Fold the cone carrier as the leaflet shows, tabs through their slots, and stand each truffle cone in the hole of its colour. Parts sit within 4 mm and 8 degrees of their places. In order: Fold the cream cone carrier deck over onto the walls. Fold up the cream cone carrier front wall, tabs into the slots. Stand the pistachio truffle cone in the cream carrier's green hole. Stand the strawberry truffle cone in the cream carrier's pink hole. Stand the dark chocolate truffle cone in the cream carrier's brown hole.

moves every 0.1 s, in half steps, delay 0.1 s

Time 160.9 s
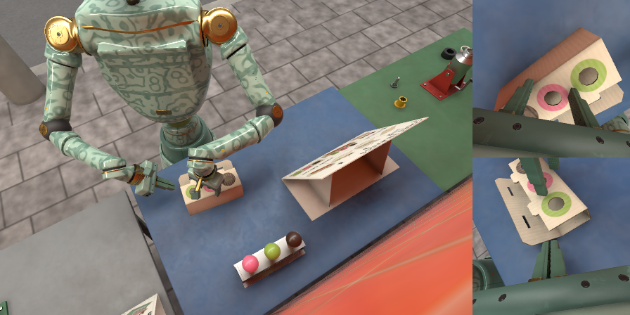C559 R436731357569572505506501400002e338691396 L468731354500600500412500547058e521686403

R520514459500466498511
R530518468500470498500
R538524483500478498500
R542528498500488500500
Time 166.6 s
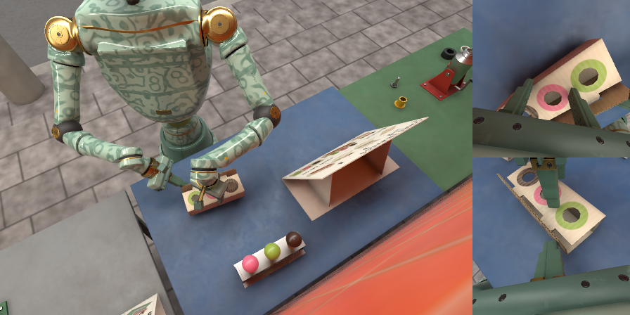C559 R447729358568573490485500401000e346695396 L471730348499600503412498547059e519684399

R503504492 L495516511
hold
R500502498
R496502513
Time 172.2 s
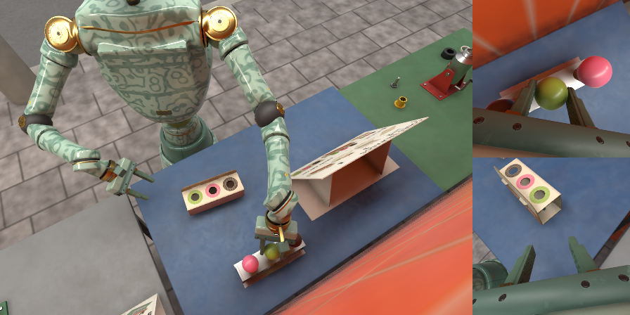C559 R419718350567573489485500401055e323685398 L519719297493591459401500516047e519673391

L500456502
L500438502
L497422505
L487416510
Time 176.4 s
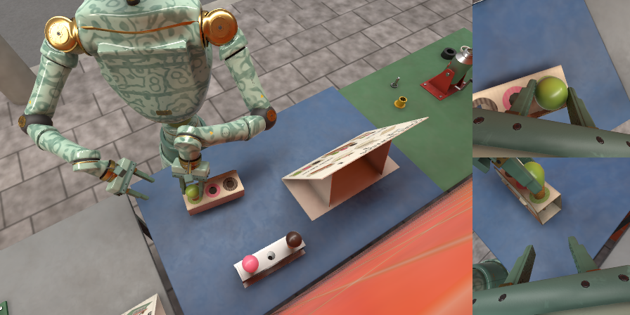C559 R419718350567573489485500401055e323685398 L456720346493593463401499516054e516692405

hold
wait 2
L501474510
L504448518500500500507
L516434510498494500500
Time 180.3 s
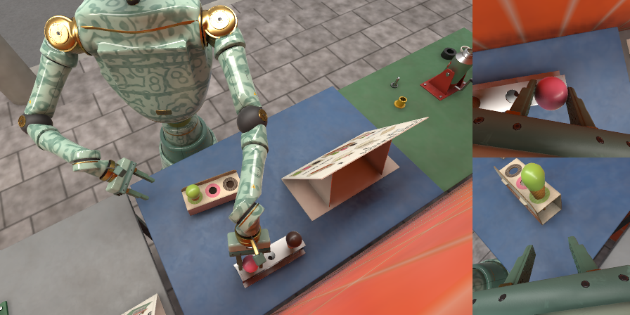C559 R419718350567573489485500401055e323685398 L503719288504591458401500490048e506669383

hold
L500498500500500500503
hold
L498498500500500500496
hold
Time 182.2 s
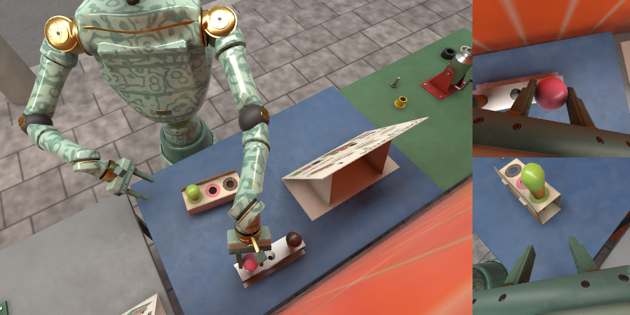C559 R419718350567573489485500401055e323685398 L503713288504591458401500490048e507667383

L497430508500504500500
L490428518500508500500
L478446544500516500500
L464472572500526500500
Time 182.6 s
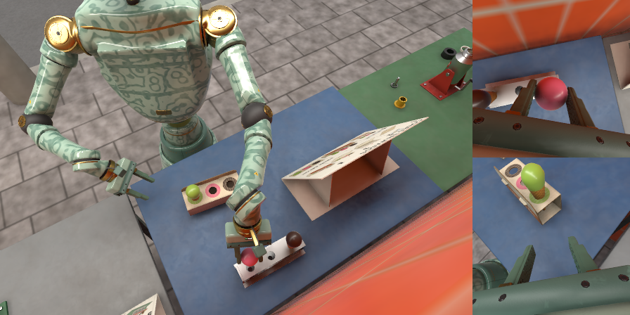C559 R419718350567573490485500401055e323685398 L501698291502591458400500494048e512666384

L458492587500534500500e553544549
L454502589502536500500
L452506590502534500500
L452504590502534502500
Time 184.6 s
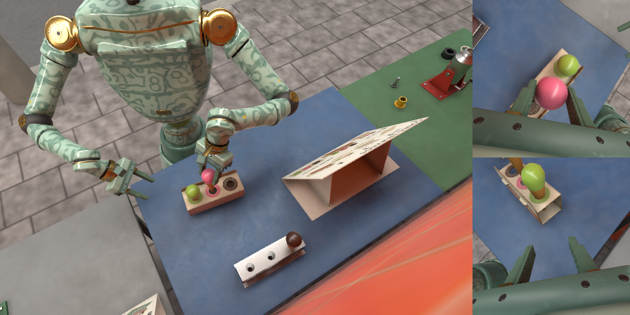C559 R419718350567573489485500401055e323685398 L470706352476593473423498563048e533684412

L500550502
L500538502
L500522500
hold
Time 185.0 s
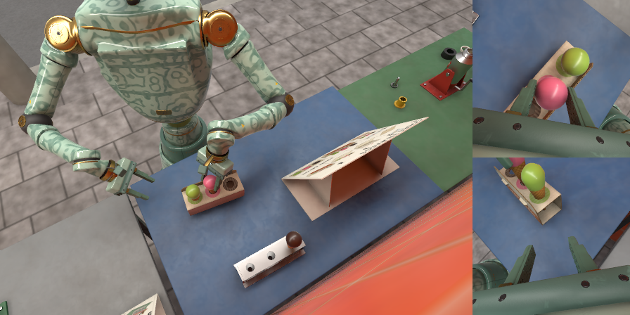C559 R419718350567573489485500401055e323685398 L470715352476593474423498563048e531688415

hold
L500498502
hold
L500504502
L498512502
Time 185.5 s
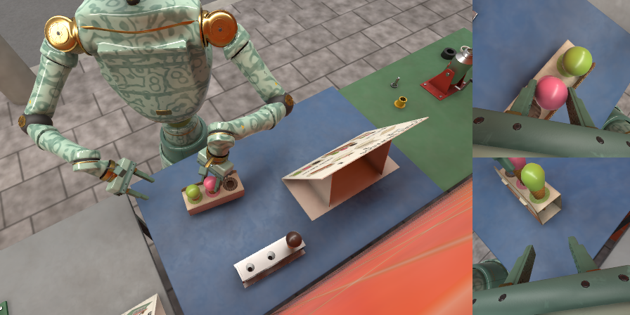C559 R419718350567573489485500401055e323685398 L470717352476593473423498563048e531689416

L498514502
L500512502
L500508500
L500502500500500500507
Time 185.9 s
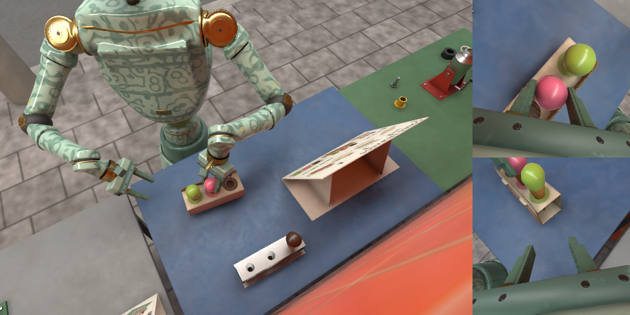C559 R419718350567573489485500401055e323685398 L470720352476593473423498563048e530690417

hold
hold
hold
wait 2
L505474507
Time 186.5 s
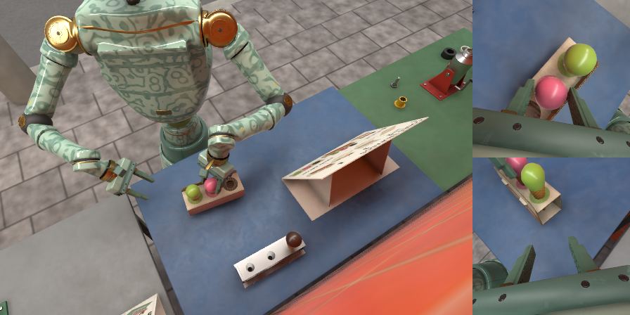C559 R419718350567573489485500401055e323685398 L470720352476593474423498563055e530690417

L512448514500498500504
L516440516500490500500e523470493
L520446511498478500504
L533462491498470500500
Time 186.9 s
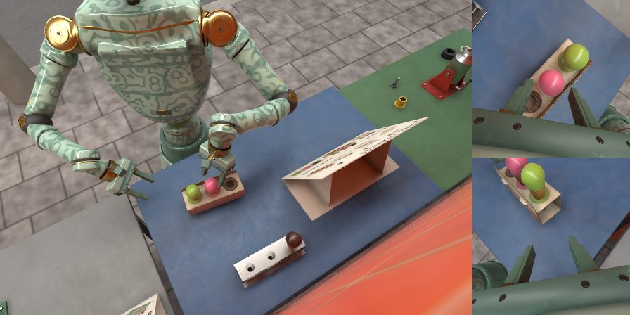C559 R419718350567573489485500401055e323685398 L474708355478593471417499556062e535684416

L550478471500466500500
R500500500 L570492452500464500500
L582496440498462498500
L588498437496462499500e504494499
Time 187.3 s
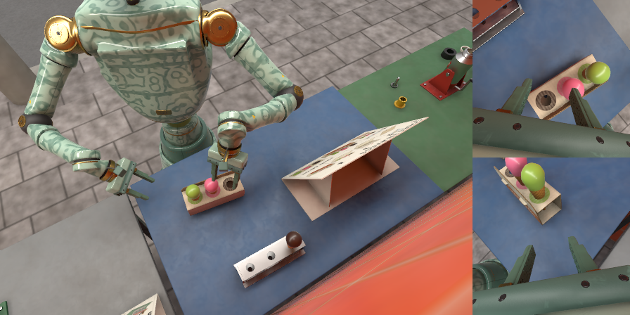C559 R419718350567573489485500401055e323685398 L485705347486593466407499536062e538680415

L590498435496464499500e499498496
L592500435498464500500e496496488
L590498435498462500500
L590498435496462499500
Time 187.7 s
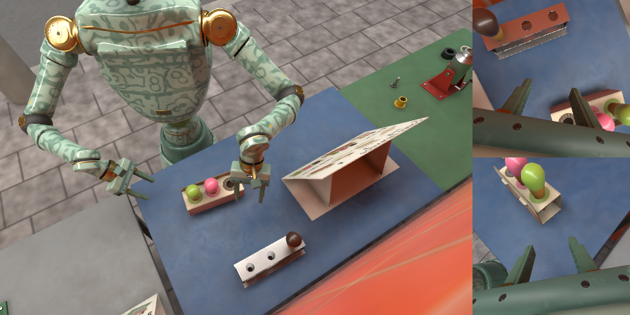C559 R419718350567573489485500401055e323685398 L507705331497593462400499505062e538678413

L590498435495462497500
L590498437496462499500
L585498442496464499500
L572498449498468498500
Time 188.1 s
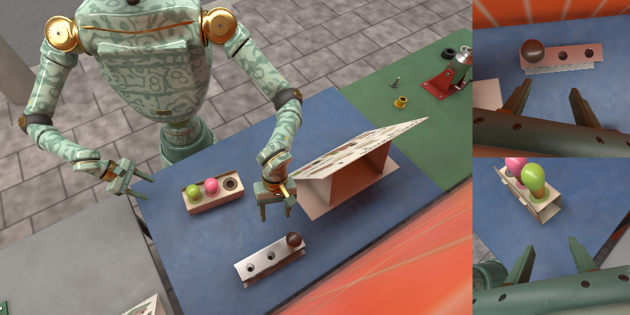C559 R419718350567573489485500401055e323685398 L527705317509592461403499477062e535675406

L555498460498472498500
L533498477
L511500492498496498500
hold
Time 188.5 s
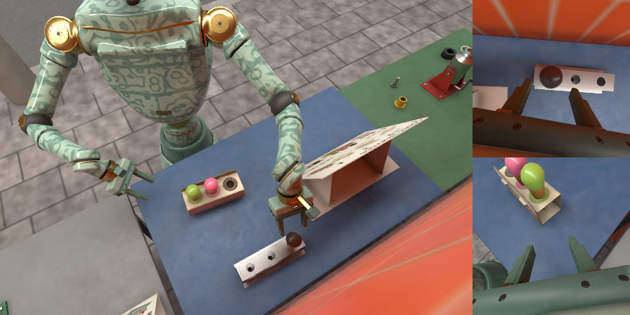C559 R419718350567573489485500401055e323685398 L534705311514592462406499465062e532673402

hold
L503522492
L507544481
L507552479
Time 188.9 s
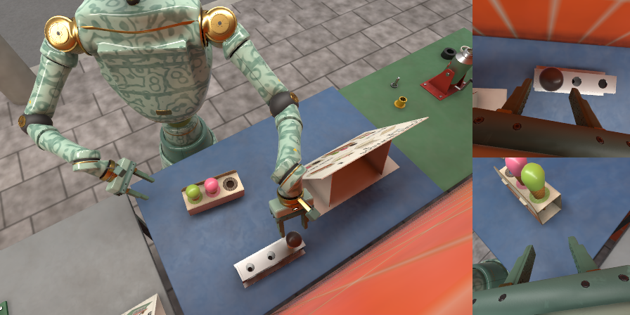C559 R419718350567573489485500401055e323685398 L535710309514591462406500465062e530674401

L507548481
L506538485
L502528488
L501516494
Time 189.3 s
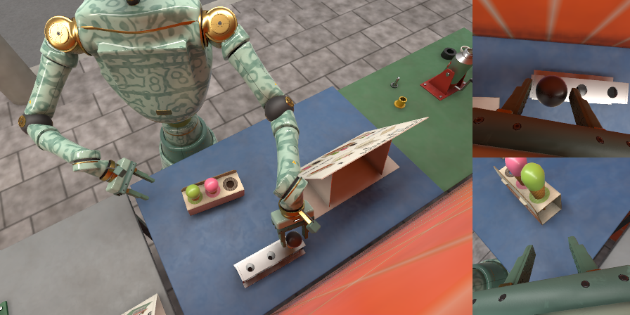C559 R419718350567573489485500401055e323685398 L537718306514591462406500465062e528675399

hold
hold
L500498502500498500489
hold
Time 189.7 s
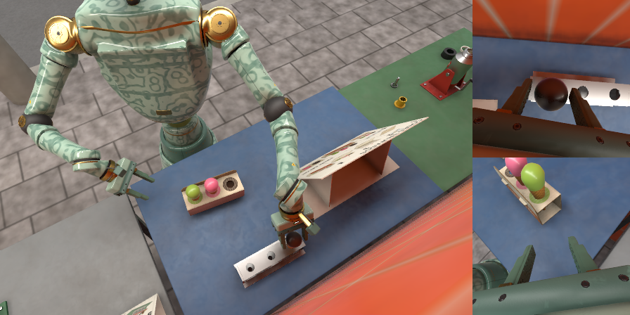C559 R419718350567573489485500401055e323685398 L537720305514591462406500465062e527675398

hold
hold
L500500500500502500496
hold
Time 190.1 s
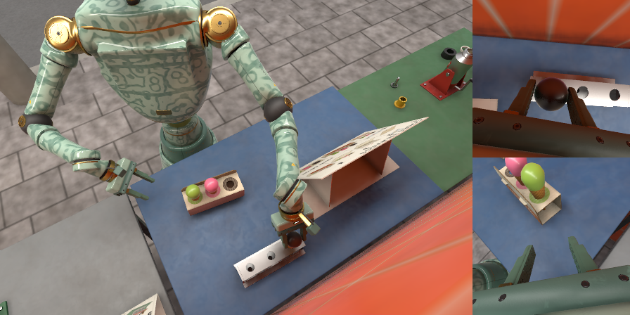C559 R419718350567573489485500401055e323685398 L537720305514591462407500465048e527675398

hold
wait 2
L500490502
L500478502
L500456500
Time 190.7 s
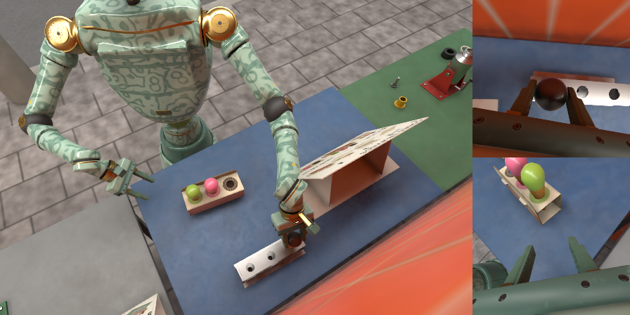C559 R419718350567573490485500401055e323685398 L537718305514591462406500465048e527675398

L498436500
L497420505
L490416512500506500500
L472436530500518500500
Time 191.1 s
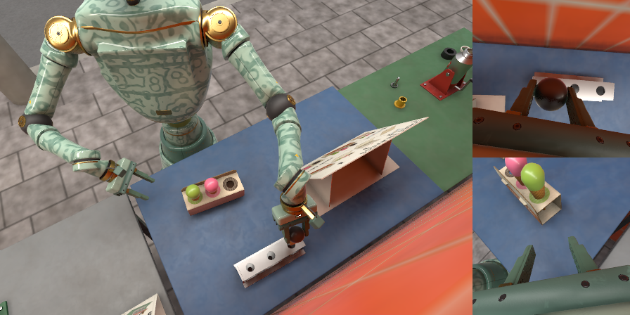C559 R419718350567573490485500401055e323685398 L536702306513591461406500467048e529670397

L452464549500530500500
L442484559500536500500
L440496561502538500500
L440502561502540500500
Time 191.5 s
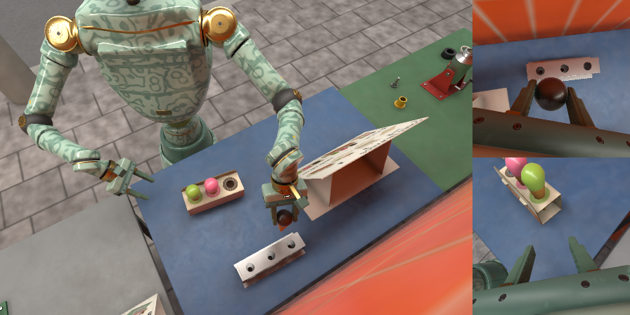C559 R419718350567573490485500401055e323685398 L526697316505591459401500487048e534673404

L438502561502540502500
L438502561502538502500
L438502563502538502500
L438502563500540502500
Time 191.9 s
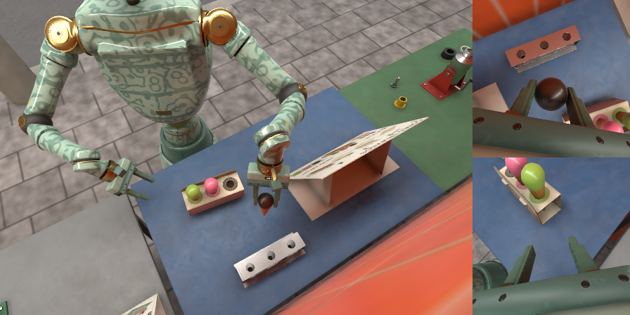C559 R419718350567573490485500401055e323685398 L511697331492591460402500519048e541675414

L440502561500540500500
L440502563502538500500
L438502563502538502500e507506523
L437502566502538502500e505510522
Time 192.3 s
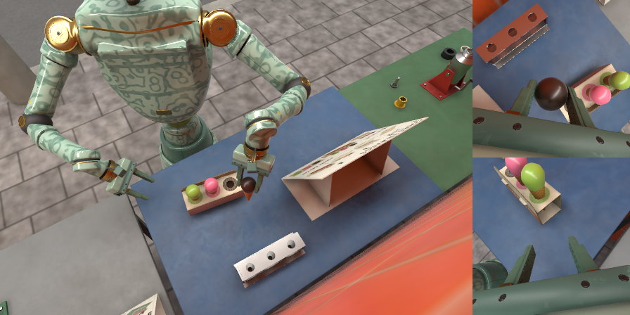C559 R419718350567573490485500401055e323685398 L500698343483591463410501543048e544675419

L437504567502536502500
L442512561502526500500
L452516549500514500500
L472510530500506502500
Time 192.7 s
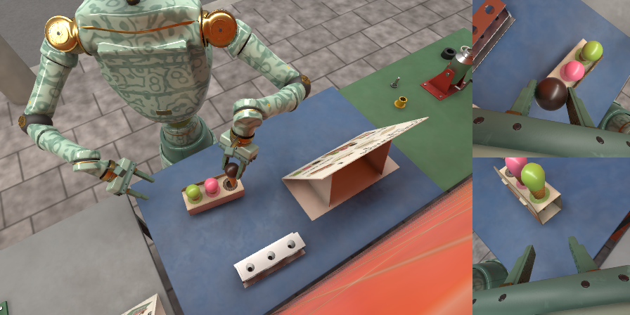C559 R419718350567573490485500401055e323685398 L486700357475591468422501562048e545678424

hold
hold
L500500500
L500502500
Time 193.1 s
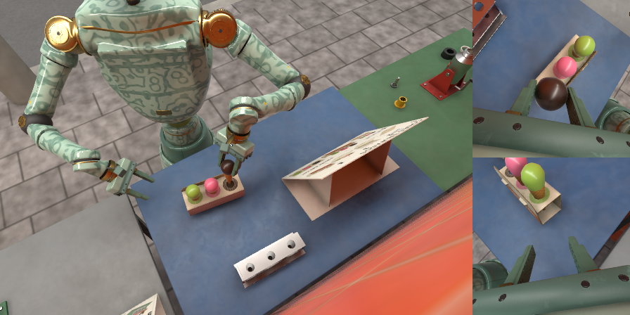C559 R419718350567573489485500401055e323685398 L485700358474591468422500563048e545678425

L500518500504500499500
L502536500508500499500
L502548500e485528510
L502554502502500500500e482534519
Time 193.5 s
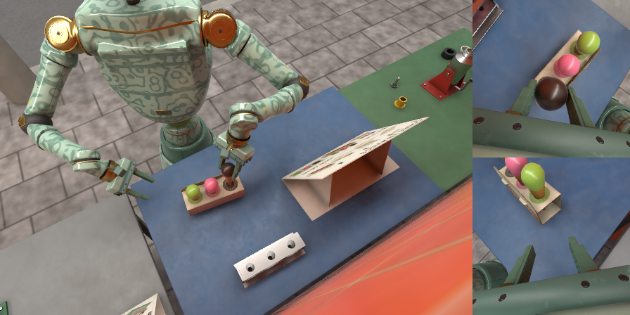C559 R419718350567573489485500401055e323685398 L486707358475593472422498563048e543681426

L500550502
L500542502
L498524502
hold
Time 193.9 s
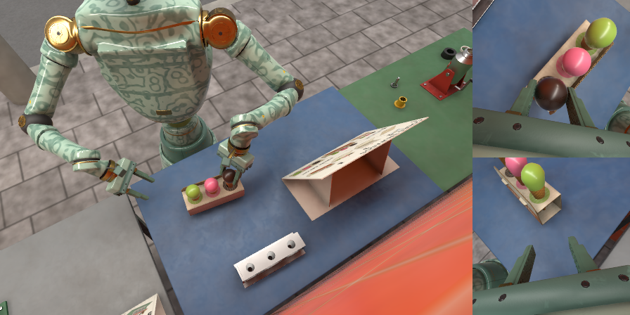C559 R419718350567573489485500401055e323685398 L486716358474593472422498563048e541686429

L500498500
hold
hold
L500504500
L500510502
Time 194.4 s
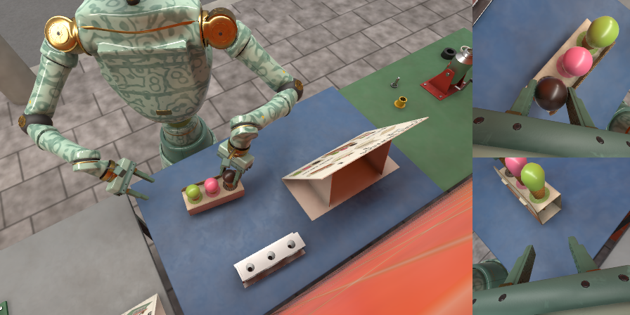C559 R419718350567573489485500401055e323685398 L486717358475593472422498563048e541686429

L500514502
L500512502
L500506500
L500502500500500500507
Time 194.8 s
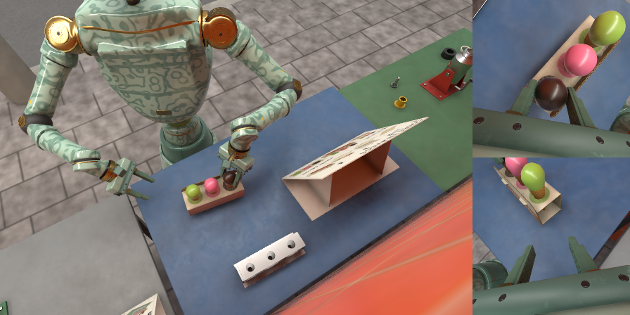C559 R419718350567573489485500401055e323685398 L486720358475593472422498563048e540687430

hold
hold
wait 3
L505478507
L510458513500500500503
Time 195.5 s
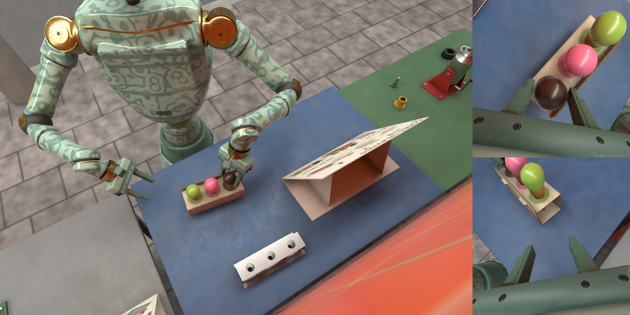C559 R419718350567573489485500401055e323685398 L486720358475593472422498563055e540688430

L512448514
L512444516500500500514e522466495
L514434516e523460495
L514426516502500500511e527450492
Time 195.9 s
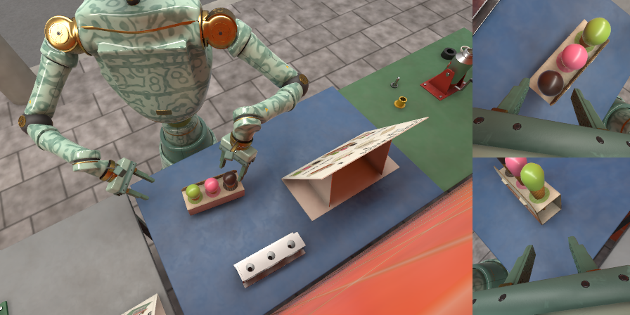C559 R419718350567573489485500401055e323685398 L488709361475593472422498563070e545681430

L512420514e526444486
L508420511500502500508e522446483
L505430507e516454484
L505446505e510464486
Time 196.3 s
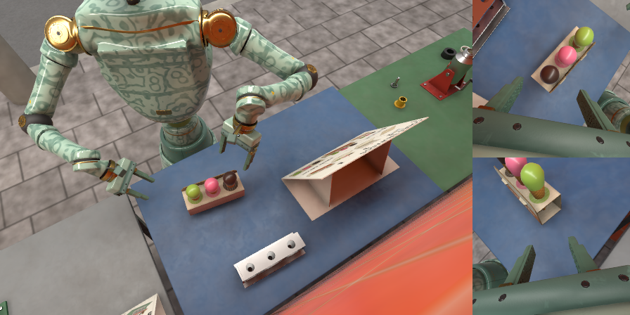C559 R419718350567573490485500401055e323685398 L491690364475593472422498563089e551667427

L503470504
hold
L500498500
hold
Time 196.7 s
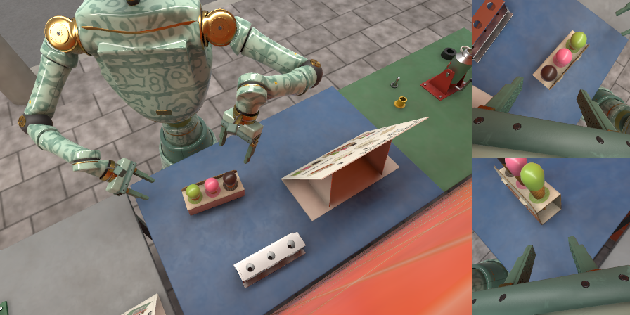C559 R419718350567573489485500401055e323685398 L491685365475593472423498563089e552664426

hold
hold
hold
hold
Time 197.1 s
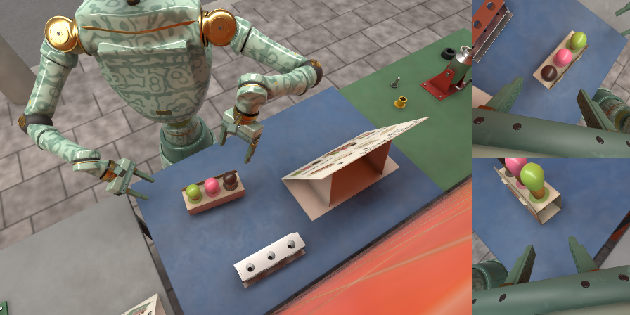C559 R419718350567573489485500401055e323685398 L491685364475593472423498563089e552664426

hold
hold
hold
hold
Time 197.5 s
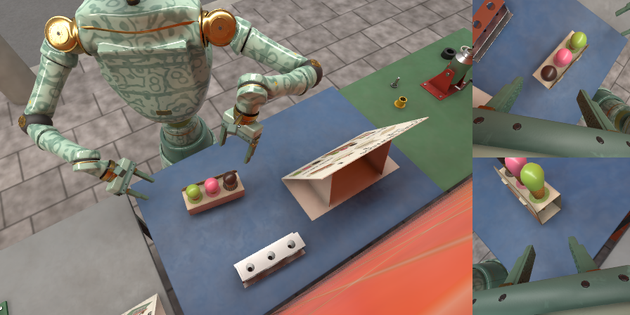C559 R419718350567573489485500401055e323685398 L491685364475593472423498563089e552664426

done
